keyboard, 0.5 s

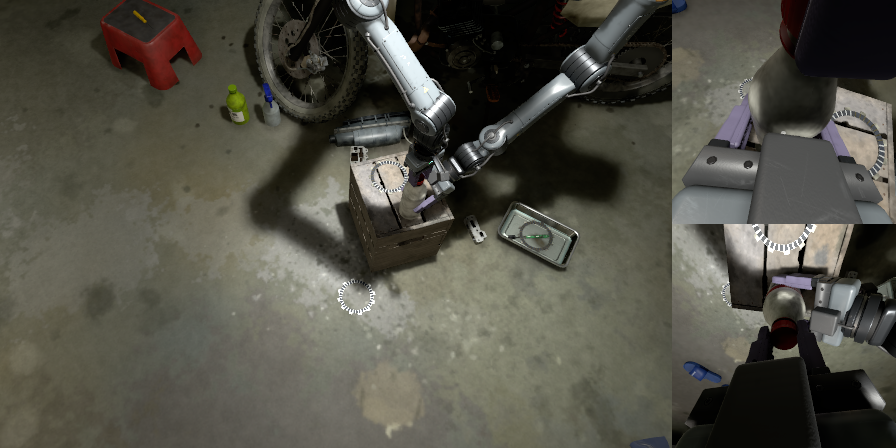R 231 1111 698, 1 100 0, 82 -1 57, 33. L 230 1234 698, -74 57 -34, -42 0 91, 69. Base. Camera 1613, 0 90 45, 100 0 0

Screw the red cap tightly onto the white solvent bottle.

R> d1 f1 i1 e53 x33 L> x8
